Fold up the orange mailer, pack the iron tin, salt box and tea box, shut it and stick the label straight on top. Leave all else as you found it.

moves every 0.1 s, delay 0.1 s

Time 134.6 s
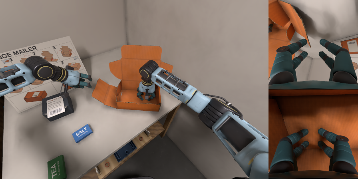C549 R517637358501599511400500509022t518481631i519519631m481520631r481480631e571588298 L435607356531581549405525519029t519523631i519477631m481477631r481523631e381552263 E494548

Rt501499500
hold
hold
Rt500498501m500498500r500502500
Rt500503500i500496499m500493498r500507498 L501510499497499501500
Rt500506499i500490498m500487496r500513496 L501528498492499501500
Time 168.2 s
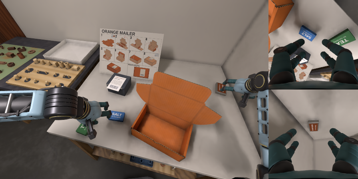C549 R627609348528579554412499547079t518452631i519548631m481548631r481452631e601605251 L464609310515592537409528469040t518528631i519472631m481472631r481528631e384544267 E494548

R523519541e499492524
R513528523
R505524509502499499500
R501515501
hold
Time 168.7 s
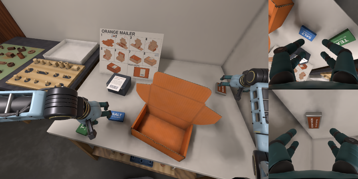C549 R634617361528577557410500544079t518452631i519548631m481548631r481452631e601602261 L464609310515592537409528469040t518528631i519472631m481472631r481528631e384544267 E494548

hold
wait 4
R499499500
hold
hold
R499498499
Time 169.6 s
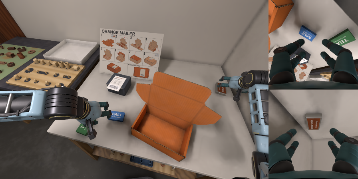C549 R634618362528577558410500544079t518452631i519548631m481548631r481452631e601602260 L464609310515592537409528469040t518528631i519472631m481472631r481528631e384544267 E494548

hold
hold
hold
R502504505
R505509512
R509515520
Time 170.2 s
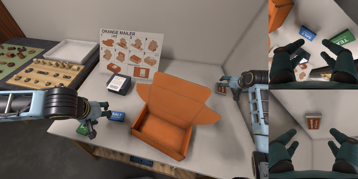C549 R634618362528577558410500544079t518452631i519548631m481548631r481452631e601602260 L464609310515592537409528469040t518528631i519472631m481472631r481528631e384544267 E494548

R512519525
R512522527
R512524526
R510524522
R508524518
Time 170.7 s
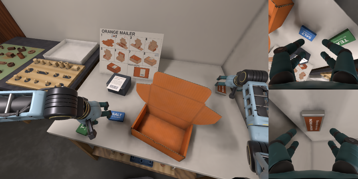C549 R638626371528577557410500544079t518452631i519548631m481548631r481452631e600599268 L464609310515592537409528469040t518528631i519472631m481472631r481528631e384544267 E494548

R506522513
R505518510
R503511506
hold
hold
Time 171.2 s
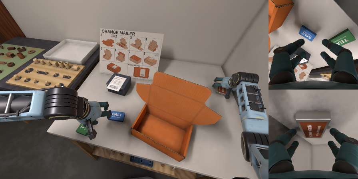C549 R641634377528577558410500544079t518452631i519548631m481548631r481452631e598597274 L464609310515592537409528469040t518528631i519472631m481472631r481528631e384544267 E494548

Rt500506500i500495500m500495500r500506500
Rt500512500i500489500m500489500r500512500
Rt500512500i500489500m500489500r500512500
Rt500512500i500489500m500489500r500512500
Rt500512500i500488500m500488500r500512500
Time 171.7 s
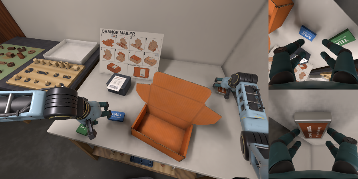C549 R641635378528577558410500544061t518462631i519539632m481540631r481461631e597597275 L464609310515592537409528469040t518528631i519472631m481472631r481528631e384544267 E494548

Rt500499500i500496500m500488500r500512500
Rt500501500i500499500m500495500r500503500
Rt500512497i500482496m500487496r500513496
Rt500524494i500466490m500473490r500527490
Rt500530490i500456483m500465483r500536483
